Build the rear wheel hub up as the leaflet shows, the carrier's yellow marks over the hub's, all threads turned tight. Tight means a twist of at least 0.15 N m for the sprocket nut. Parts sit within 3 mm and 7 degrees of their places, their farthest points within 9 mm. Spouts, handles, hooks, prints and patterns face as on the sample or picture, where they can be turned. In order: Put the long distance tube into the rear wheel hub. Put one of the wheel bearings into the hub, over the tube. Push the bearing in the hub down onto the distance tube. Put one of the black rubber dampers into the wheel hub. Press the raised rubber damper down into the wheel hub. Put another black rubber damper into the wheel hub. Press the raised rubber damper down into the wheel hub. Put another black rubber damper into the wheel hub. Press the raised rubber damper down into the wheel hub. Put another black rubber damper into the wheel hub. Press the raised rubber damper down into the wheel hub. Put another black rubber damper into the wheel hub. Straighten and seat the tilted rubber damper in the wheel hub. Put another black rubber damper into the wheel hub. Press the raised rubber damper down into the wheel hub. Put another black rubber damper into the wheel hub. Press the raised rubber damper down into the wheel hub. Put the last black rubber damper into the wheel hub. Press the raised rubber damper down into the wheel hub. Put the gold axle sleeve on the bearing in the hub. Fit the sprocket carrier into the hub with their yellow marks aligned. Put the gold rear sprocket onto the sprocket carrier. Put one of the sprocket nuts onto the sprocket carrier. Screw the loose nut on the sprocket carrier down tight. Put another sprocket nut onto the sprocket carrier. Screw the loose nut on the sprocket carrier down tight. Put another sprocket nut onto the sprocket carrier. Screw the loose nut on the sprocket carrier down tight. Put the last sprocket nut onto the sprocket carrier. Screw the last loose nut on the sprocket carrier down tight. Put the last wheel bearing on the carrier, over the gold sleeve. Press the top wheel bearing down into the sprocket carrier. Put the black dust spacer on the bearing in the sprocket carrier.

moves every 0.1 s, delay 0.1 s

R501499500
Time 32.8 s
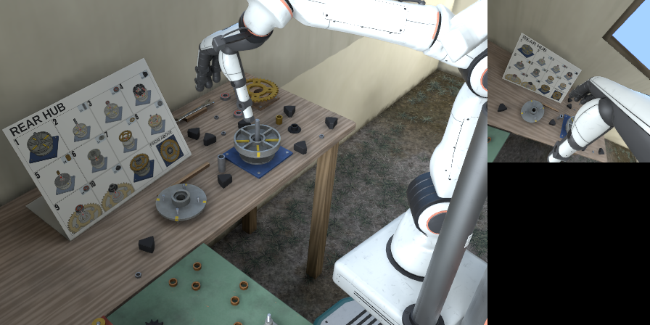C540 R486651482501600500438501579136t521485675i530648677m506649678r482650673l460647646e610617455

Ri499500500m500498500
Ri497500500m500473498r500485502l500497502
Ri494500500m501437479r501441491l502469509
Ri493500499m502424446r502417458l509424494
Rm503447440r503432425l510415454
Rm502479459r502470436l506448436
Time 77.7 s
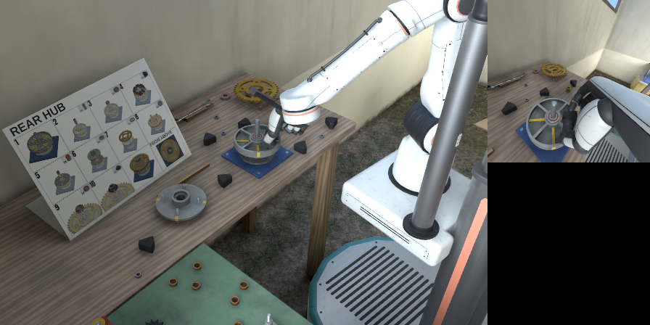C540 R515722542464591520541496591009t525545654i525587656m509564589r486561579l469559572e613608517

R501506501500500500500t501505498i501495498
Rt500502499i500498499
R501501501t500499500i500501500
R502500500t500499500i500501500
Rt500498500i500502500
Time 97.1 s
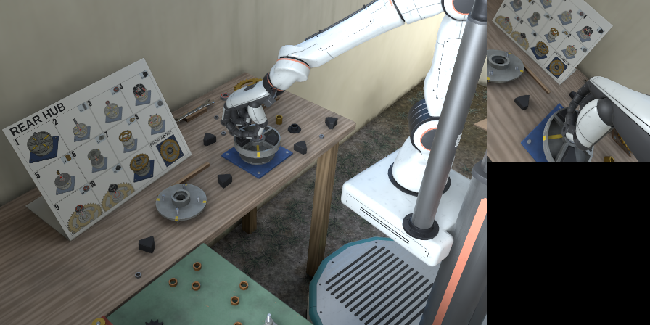C540 R497722542501600498412502547000t524553653i526582655m509561600r486557587l469557578e619608518

R501492498506512497500m500500503r500500503l500500502
R500495499508514496500m500501502r500500503l501500502
R499495499508514495500t500499500i500501500r500500503l501500502
R500496499508514494500t500494500i499506500r500500503l501500502
R500496500507514494500t500490501i499510500l500500502
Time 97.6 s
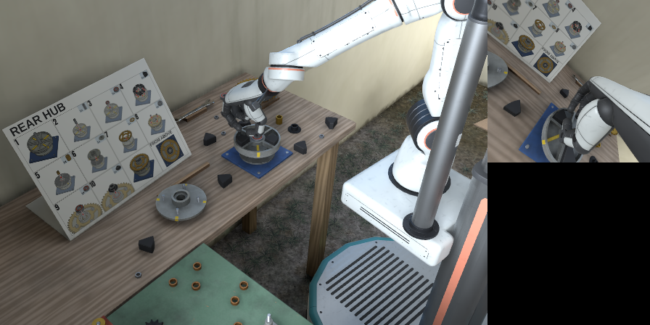C540 R497718542509599509426500567007t524546654i525587657m509562605r486557592l469556582e613608518

R499496500507514494500i499508500
R499496499507514494500t499495500l501499502
R500496500506514493500l501499501
R500496500506514493500
R500497500506514492500
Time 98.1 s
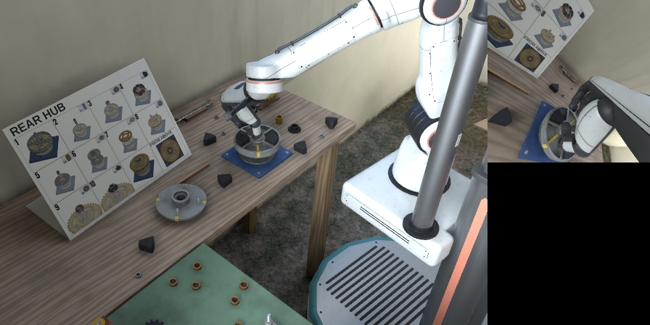C540 R498716542521596517444498583022t524536655i524596657m509562605r486557594l470555584e601610517

R500497500505513492500
R500498500503509494500
hold
hold
hold
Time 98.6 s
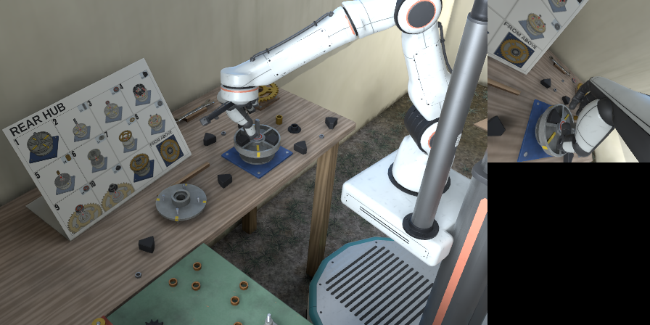C540 R498715542534592518460496591022t524536655i524596657m509562605r486557594l470555584e589614514

R499503500i500501500
R498506499
R498510499
R498511499
R499508499
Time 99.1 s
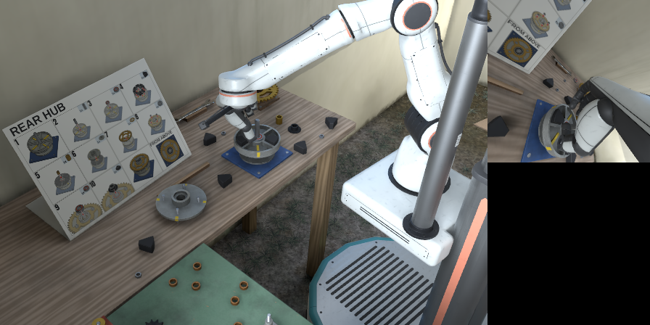C540 R497719542534592518460497591022t524536655i524597657m509562605r486557594l470555584e587615514

hold
hold
hold
R501503500
R501506500
R501508501
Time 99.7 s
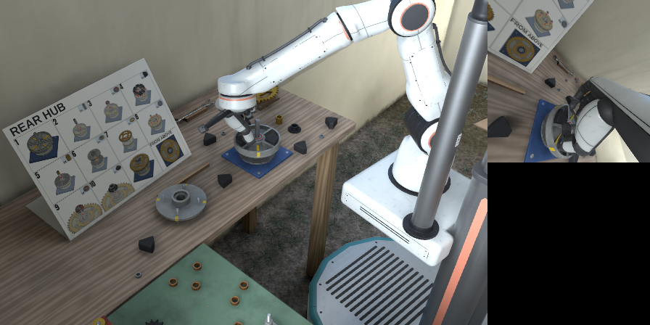C540 R497720541534592518460497591022t524536655i524597657m509562605r486557594l470555584e586615514

R501507501
hold
hold
R501499500
Rt501505500i501495500
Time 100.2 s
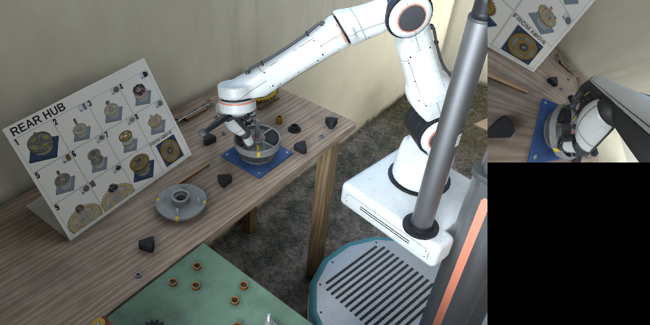C540 R497723542534592518460497591022t524536655i524597657m509562605r486557594l470555584e585615514

hold
Ri500495500
Rt500502500i500495500
Rt499497500i500495500
Ri501495500
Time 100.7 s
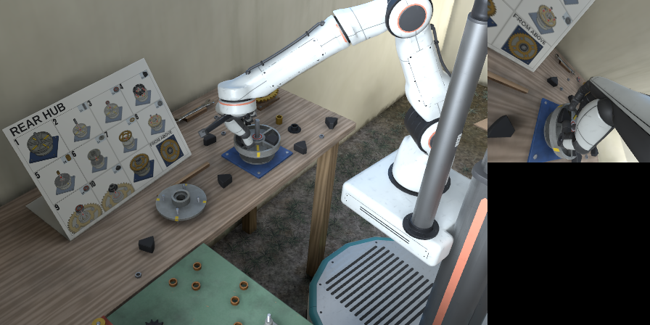C540 R497723541534592518460497591014t524541655i525589657m509562605r486557594l470555584e585615514

Ri501495500
Ri500495500
Ri500498500
Rt501507499i500497498m500500499r500500499
Rt502512497i502492495m500500496r500500496l500501497
Rt502516495i503487493m500499495l501501496
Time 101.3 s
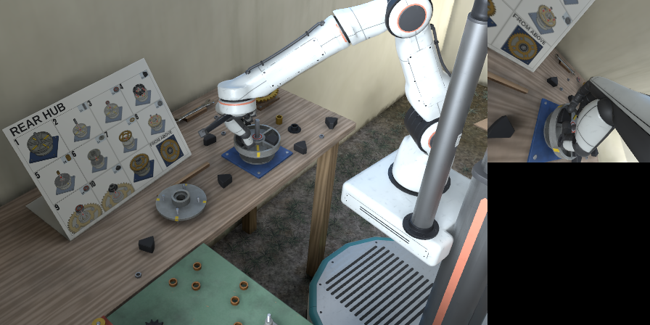C540 R497723542534592518460497591012t524541654i525586657m509562604r486557593l470556583e585616514

Rt501513495m500500495r500500496
Rt501514495i502486493m500500495r500500496l501501496
Rm500500496r500500496
Rt502514495m500500496r500501496l500501497
Rm500500496r500501496l500501497
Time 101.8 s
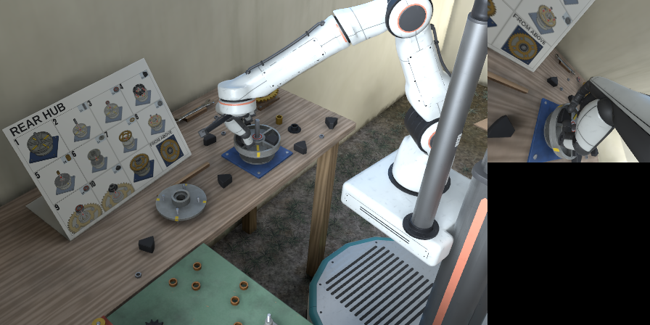C540 R497723541534592518460497591011t524542655i525586657m509562596r486557586l470557577e585615514

Rt502515494i503485492m500500496r500501496l500501497
Rm500500496r499501496l500501497
R502500500m500501497r499501497l500501497
R502500499i503484492m500501497r499502498
R502500497
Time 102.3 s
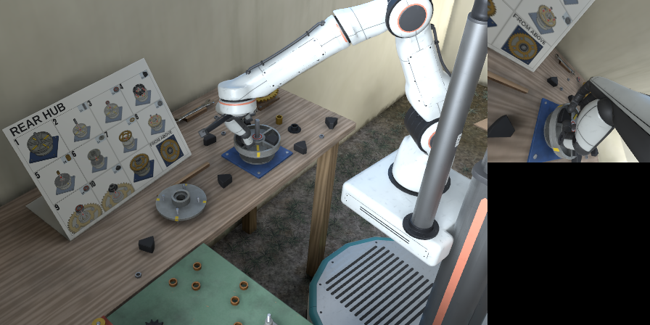C540 R497723541534592518460497591011t524542655i525586657m509563590r486559581l469559573e585615514

R503499497m500501499r500502499
R503499496
R503500495
R503500495
R504499494499500500500
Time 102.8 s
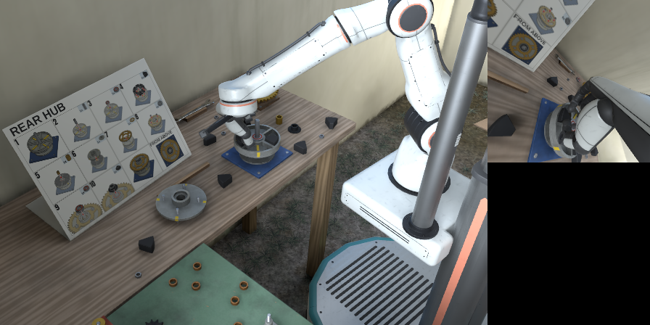C540 R497723541533592519460496591011t524544655i525587658m509564589r486560580l469559572e585615514

hold
R503500495t501508497i503483491r500501499
Rt500503500
hold
hold
hold
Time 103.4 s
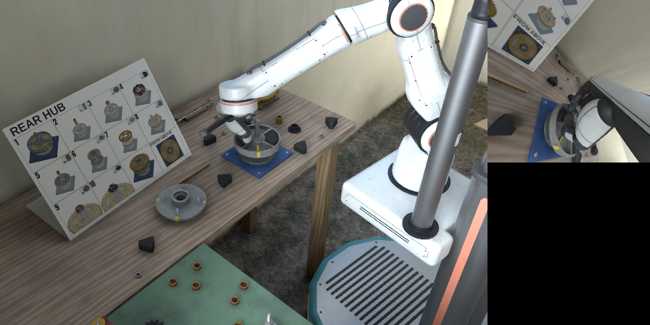C540 R497722541533592518460496592000t526559649i525585657m509564589r486561580l469559572e586615514

R501499500500500500500
hold
Rt500504499i503481491
Ri503483492
Ri503483492
hold
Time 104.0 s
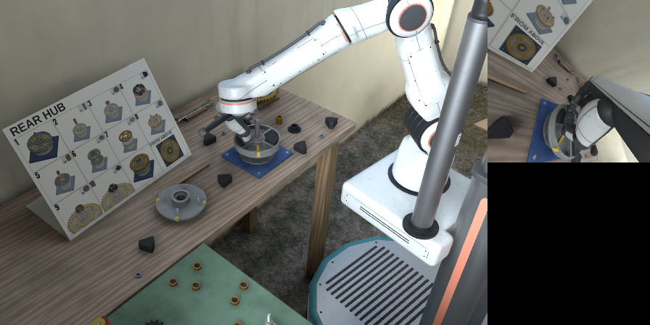C540 R497722542533592518460496592000t526562649i526580657m509564589r486561580l469559572e585615514

R503500493
R505500489499499500500
R506501486499498500500
R506502488i504482490l499500500
Ri504479489
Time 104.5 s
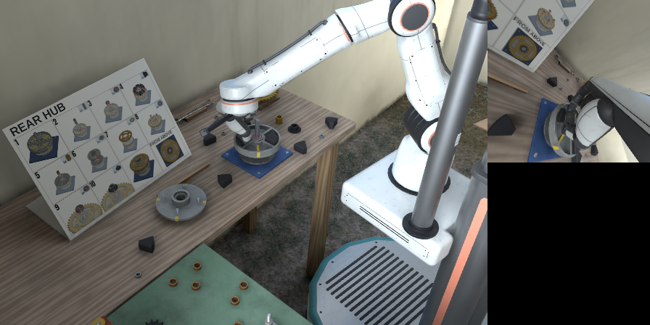C540 R497722540532593519459496591000t526562649i525585660m509564589r486561579l469559572e586615513

hold
Rl501500500
Rt500499500i504479488
R504504495t500493503i503487492m500499505r500498503l502498503
R503504497t499485505i501499495m500499508r500498505l501498504
R502504498t499481505i500506497m500497512r500497512l501498508
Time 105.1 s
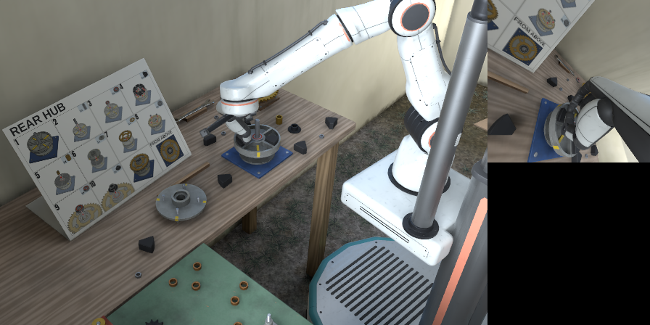C540 R497722540533593519459496591000t526555651i525586658m509563594r486560582l469557575e586615513

R501501500i500506498m500498511r500498510l501499506
R500494501m499500508
R500488501r500500503l500500502
R501486501l500500502
R501488501i500499500l500500502
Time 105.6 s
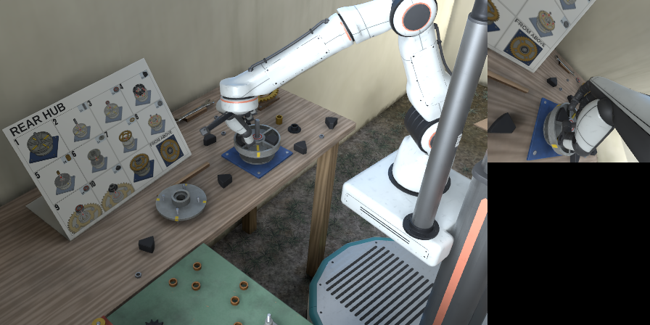C540 R497719540533593518459497591014t525541654i525592656m508562605r486558593l469556582e588614514

Rl500500502
R501498500
Rl501499501
Rl501499501
R501500501t500503500i500496500
R499500504t500505500i500495500
R499501506499498500500i500495500
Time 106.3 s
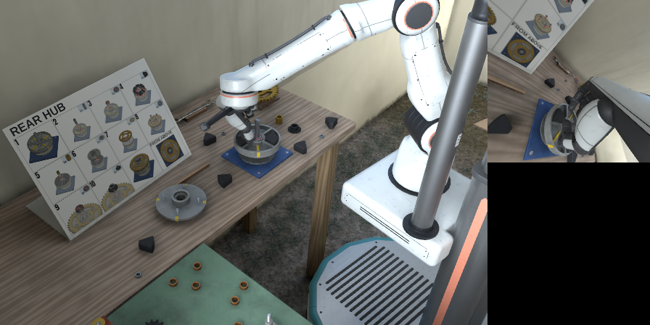C540 R497717540533593518459497591013t525542654i525591657m508562605r486557593l470555584e588614514

R500501504498493502500i500495500
R502501502497487505500t500502501i501495500
R503500501496485506500i501495500
R503500501496485506500t500503500i501494500
R502500501495484505500t500504500
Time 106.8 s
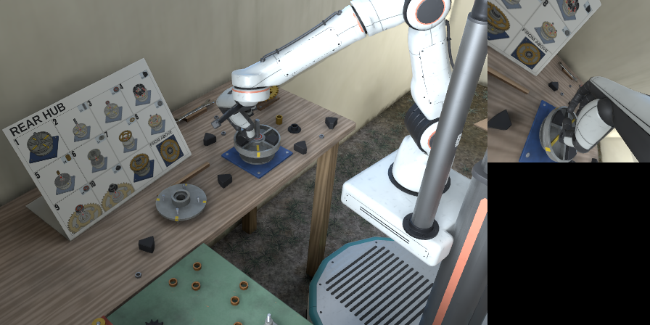C540 R496718542524595519442498582004t525547655i526583657m508562605r486557593l470555584e599611516

R503500501495484505500t500504500
R503500501495485505500t500504500
R503500501494485505500t500500499i500498499
R502500502494485504500t500503497i500495497m500500498r500500499l500500499
R502501502494485503500t500502500i500499500m501500500r499500500l500500501
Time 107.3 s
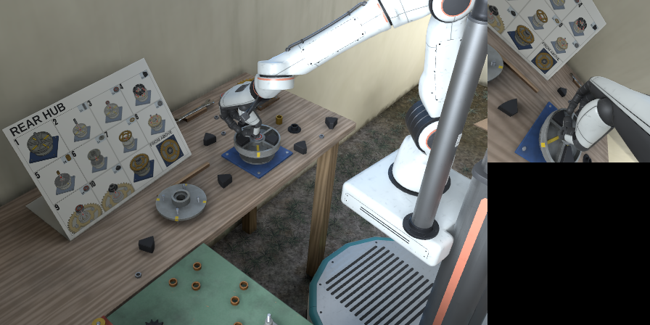C540 R496719542512598515421500561000t525552654i526579657m508562605r486557593l470555584e612608518

R502502502494487503500t500504499i500497499m500500499r500500499l500500499
R501502502495490503500t500506498i501494497m500500496r500500496l501501497
R501501501498494502500t500500501i500501501m500501501r500500501l501500500
Ri499503502l500500502
Rm500500503
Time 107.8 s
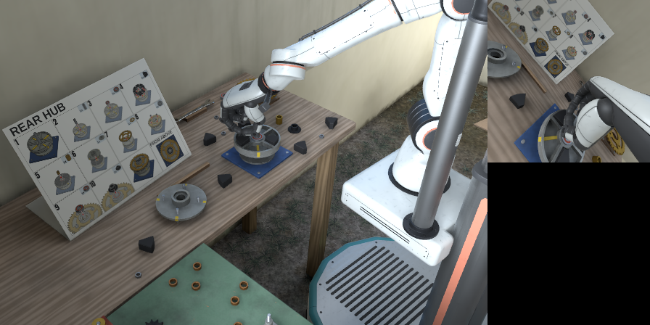C540 R496721543506599510411501545000t525556654i527577656m509562603r486557592l470556583e616608519

R501499501m500500502
hold
R501501501
R501503500
R501504500
R501504500
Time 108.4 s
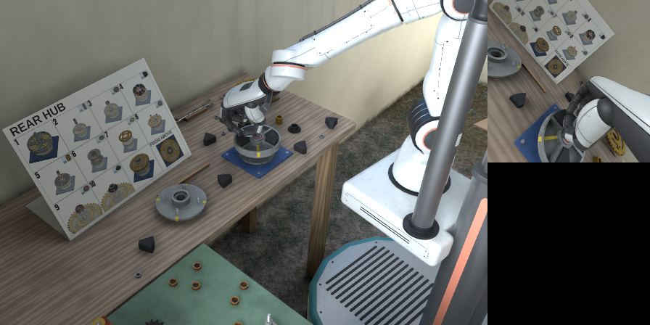C540 R496722543506599509411501545000t525555655i526579657m509561606r486557594l469556585e616608519

R501504501
R501504501
R501504502
R501503504
R500503505t499500500i500501501
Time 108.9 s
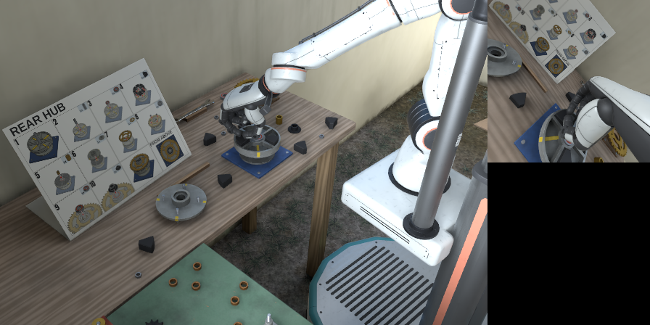C540 R496723543505599510411500545000t525555655i526578656m509561606r486557594l469556585e615608519

R500503505
R501503504t499500500
Ri499503501
hold
Ri499503502
R502501503
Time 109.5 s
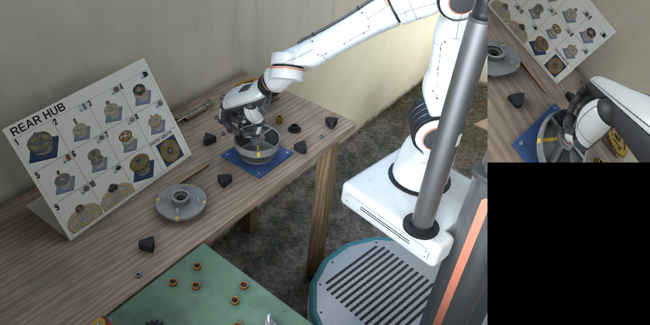C540 R495723544505599509411501545000t525554654i526578656m509562606r486557594l469556585e615608519

R502495503
R502489502t499500501i499503502
R501484501i500501500
R501482500i500499499
R501484500t500500499
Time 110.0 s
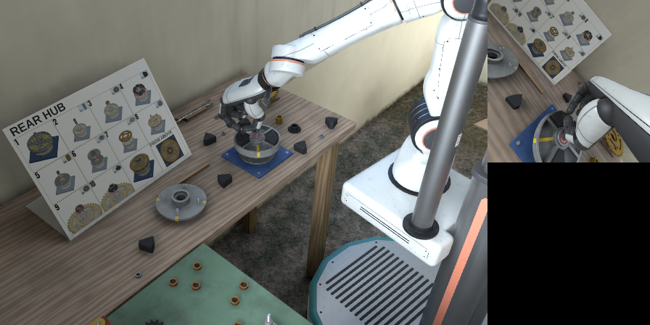C540 R496718545506599510411501545000t524554655i526581657m509562606r486557594l469556585e617608519

R500488500t501500500
R501494501
R501498501
hold
hold
R501495499
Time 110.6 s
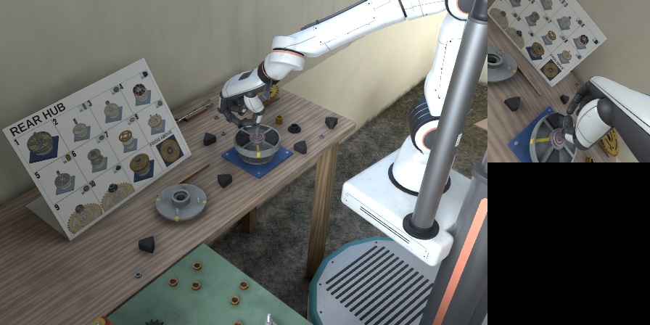C540 R496714545506599509411501545000t525554655i526580657m509562606r486557594l469556585e619608518

R502493497499501500500
R503503495497501502500
R503517494495500503500
R503520495493500504500
R502516497492500504500
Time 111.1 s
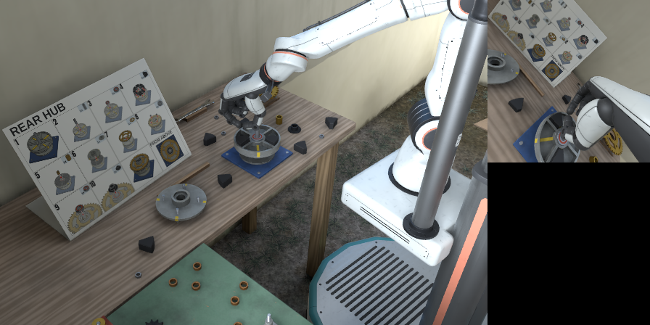C540 R496716542504600505411501546000t525554655i526580657m509562606r486557594l469556585e620608518

R502508499
R502502500498500501500
R501499500
hold
hold
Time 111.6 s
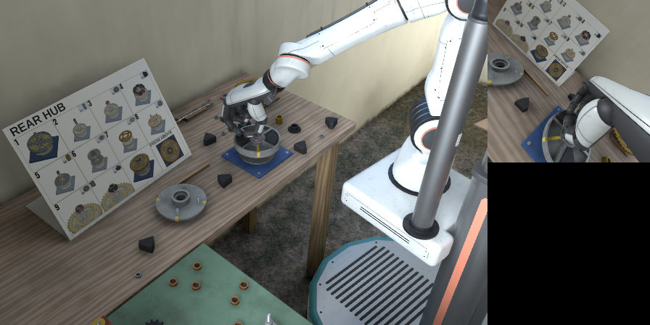C540 R496721541500600498411501546000t525554655i526580657m509562606r486557594l469556585e619608518

hold
R501503500
R502507500
R503509500
R502508500
R502508500
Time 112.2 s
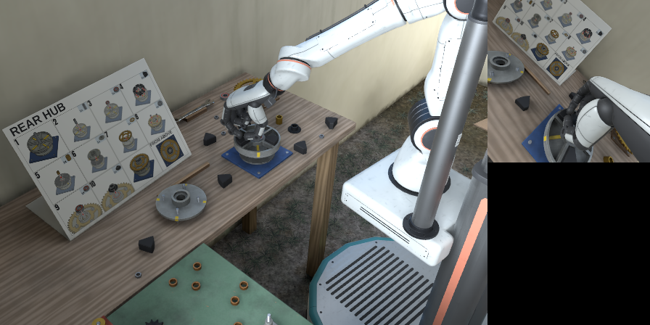C540 R497723541500600498411501546000t525554654i526580657m509562606r486557594l469556585e618608519

R502511500
R502513500t500501500i500498499m499500499r500500499l501500499
R503515500t501505499i501495498m500500496r500500496l501500497
R503517500t502510496i502491496m500499495l501501496
R503518500t502514494i502487494m500500495r500500496l501501496
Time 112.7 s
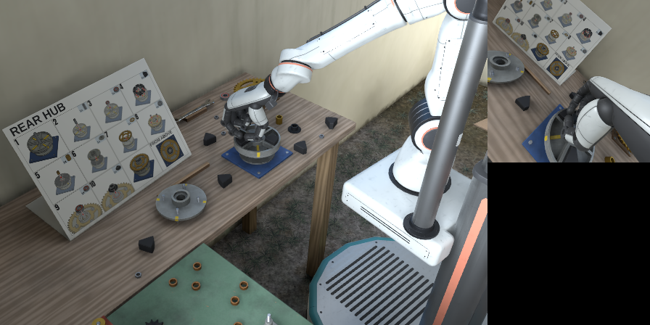C540 R497724541499600498411500546000t524556652i527577653m509562603r486557592l470556583e618608519

Rt502512496m500500495r500500496l501501496
Rt502510497i501492498m500500495r500500496
Rm500500496r500501496l500501497
Rt502509498m500500496r500501496l500501497
R504514500i501493499m500500497
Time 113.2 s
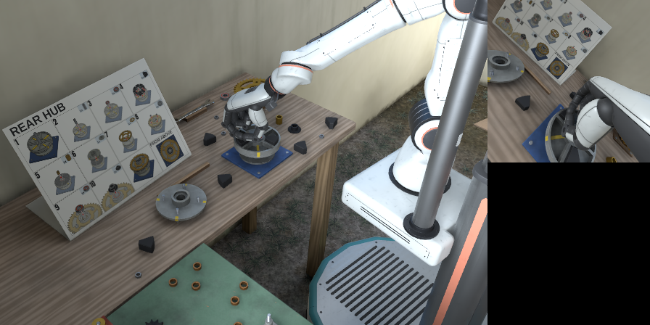C540 R496725541498600498411499546000t524558650i527574651m509562596r486558585l470557577e617608519

R504506500t501505500i500497501m500500501r500500501l501499501
R502499498t501497502i499504503m500498505r500499503l501498505
R495495492t500486504i498514504m499500510r500499509l500499505
R488493484502501499500t500483503i497517503l500499503
R487496483505506497500m500502505r499501505l500500502
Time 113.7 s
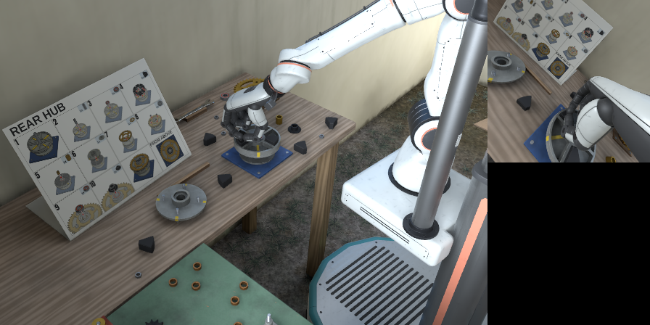C540 R495724538500600498411501546001t525550654i526584656m509561602r486557591l470556581e616608519

R488501484507512496500m500501503r499500502l500500502
R489505485508515496500r500500501l500500503
R490506485509515495500
R492506484509514494500
R494506483508514493500
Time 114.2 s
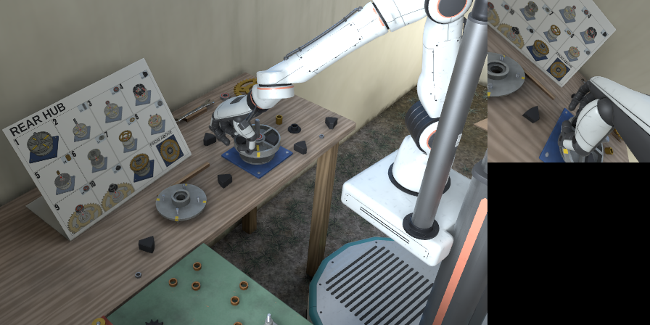C540 R489725530509599511425500566015t524541655i524592657m509562606r486557594l469556584e600610515

R496506483507515493500
R497506483507515493500
R499507484507514492500
R499508484506514491500
R499510487505514491500
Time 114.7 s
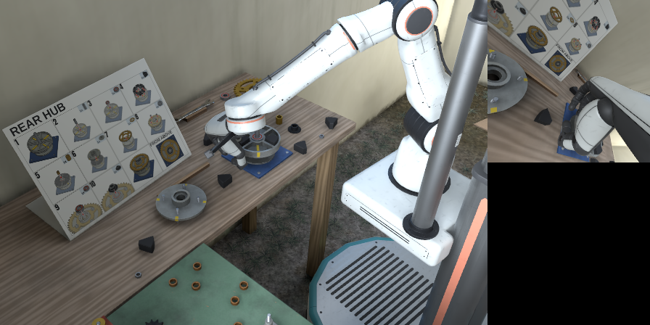C540 R488728521526594520446497584015t524541655i524592657m509562606r486557594l469556584e580618507

R499511490504512492500
R500507494502507495500
R501502498
R502499501500500499500
R501500501
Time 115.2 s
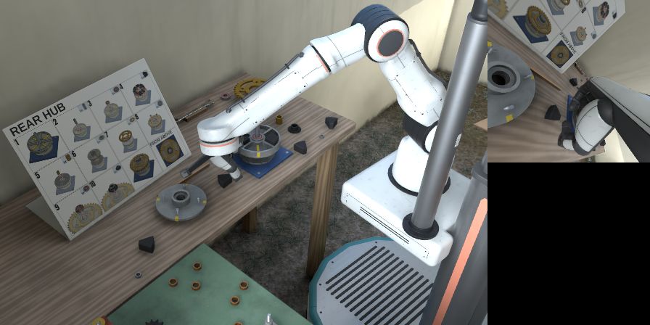C540 R488731517537591521458496591015t524541655i524592657m509562606r486557594l469556584e571624503

hold
R500500500
R498504499
R495510497
R493514497
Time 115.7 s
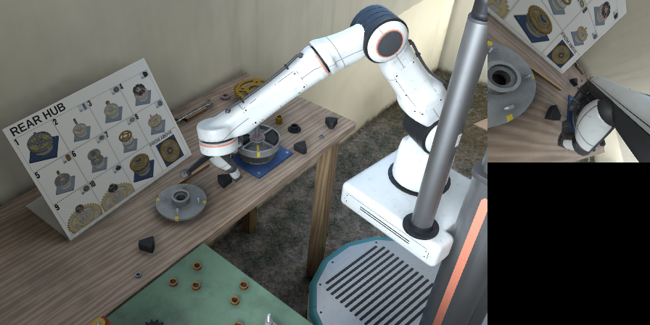C540 R488732517538590521458497591015t524541655i524592657m509562606r486557594l469556584e570625503

R494514497
R498512499
R500508500
hold
R501501500
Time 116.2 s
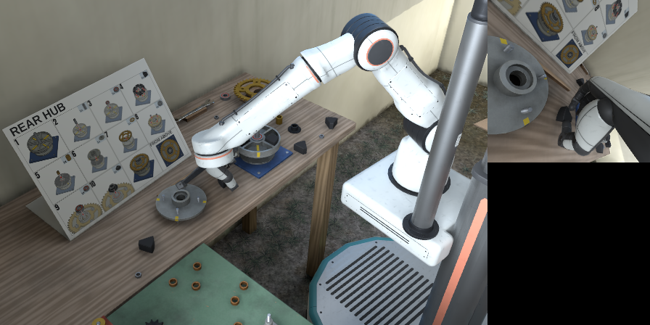C540 R485739516538590521458497591015t524541655i524592657m509562606r486557594l469556584e566629502

hold
Rt500504500i500497500
Rt500506500i501495500
Ri501495500
Rt500499499i500499499
Rt500501498i500497498m500500498r500500498l501500499
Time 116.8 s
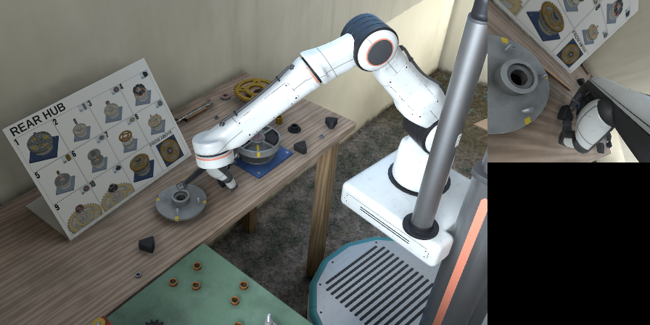C540 R485739516538590521458497591010t524545655i525590657m509562606r486557594l469556584e566629502

Rt501504497i501495497m500499495r500500496l501501496
Rt501507497i501494497r500500496
Rt501506498m500500495r500500496l501501496
Rt501506498i501494498m500500495r500500496l501501497
Rr500500496l500501497
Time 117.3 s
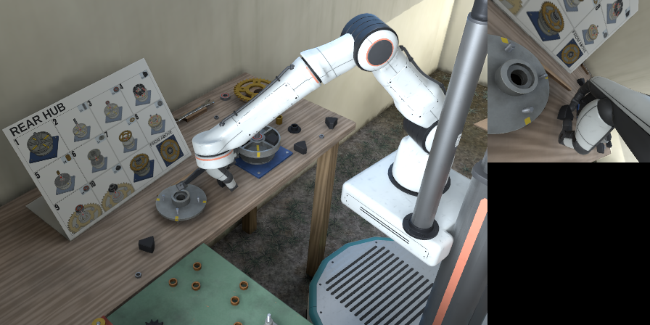C540 R485740516538590521458497591009t525545653i525588655m509562599r486557589l470557579e566629502

Rm500500496r500501496l500501497
R501498501t500506499i501494498m500500496r500501496l500501497
R504490504500497500500
R508481507500493500500m500501496r499501496l500501497
R512474511500488500500
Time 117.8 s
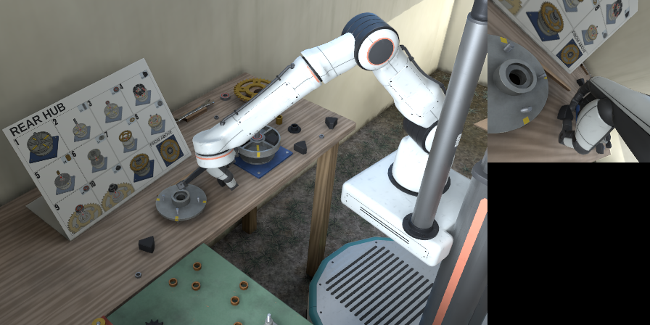C540 R485738517537590521456497590008t525545654i525588656m509561593r486558583l470559575e567628502

R515472514500484500500
R517470516500482500500t501507498i501493498m500502498r500502498l500500499
R518470516500482500500
R517471516501483500500
R518471517501483500500
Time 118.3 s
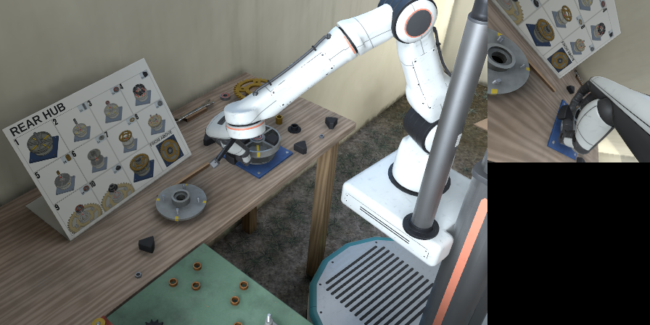C540 R492723525530590531432497573009t525546654i525588656m509564589r486560580l469559572e588615509

R519473519501483499500
R520477519500483499500
R518492518500484500500
R515506516500485500500
R510516509500488500500
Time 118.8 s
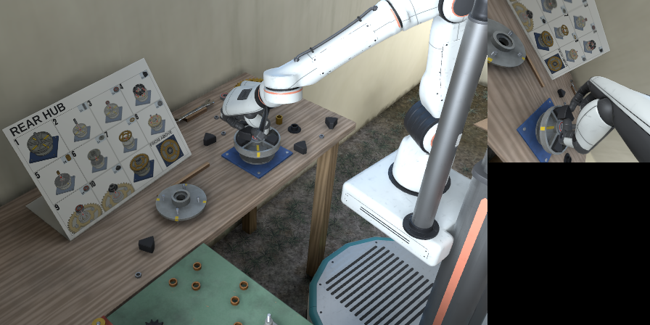C540 R502712536518590540411497545010t525546654i525588656m509564589r486560579l469559572e616608517

R505515502500492500500
R502509500
R501502500500499501500
hold
R501499501
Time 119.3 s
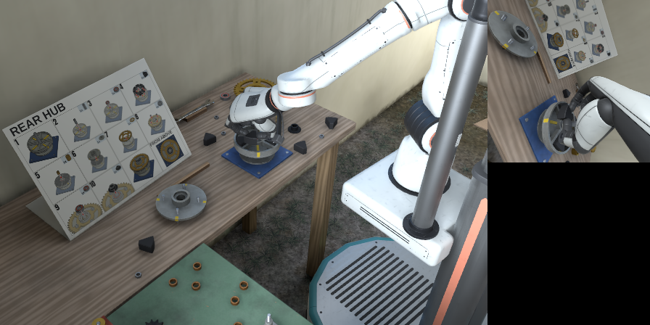C540 R504718537513590542406497535010t525546654i525588656m509564589r486560579l469559572e618608518

R500500501
R500504501
R501508501
R501510501501500500500
R501508500
